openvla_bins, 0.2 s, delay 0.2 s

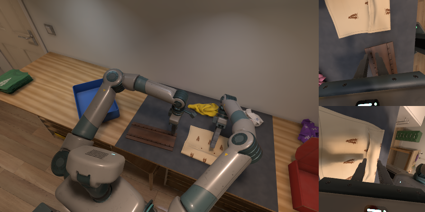R 303 220 970, -29 95 15, -27 7 -96, 37. L 89 140 1010, -4 67 74, -39 67 -63, 25. Base. Camera 1820, 3 -67 -74

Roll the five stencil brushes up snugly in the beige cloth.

143 122 134 145 135 123 68 145 125 134 129 129 127 57 128 128 128
